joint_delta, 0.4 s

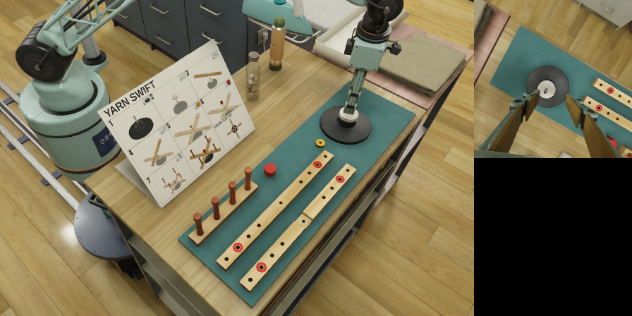R joints -19 49 69 0 61 15, 936 312 165, 1 1 -100, 6 -100 -1, 73. Torso joints 254. Base. Camera 951 -652 995, -25 56 -79, 92 40 0

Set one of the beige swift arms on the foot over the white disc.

R555475553498478289480 B500500500
